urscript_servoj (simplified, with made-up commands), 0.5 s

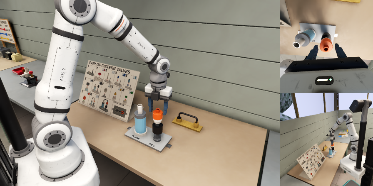R joints -3 16 119 0 45 146, 497 22 187, 0 0 -100, 60 -80 0, 58. Torso joints 541. Base. Camera 97 -591 679, 40 78 -48, 88 -46 -3
servoj([-0.0512, 0.2868, 2.0686, -0.0020, 0.7882, 2.5476])
rq_move(121)
set_torso([0.541])
set_base([0.000, 0.000, 0.0000])

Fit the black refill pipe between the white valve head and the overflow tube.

servoj([-0.0405, 0.3501, 1.8907, -0.0013, 0.9085, 2.1955])
rq_move(181)
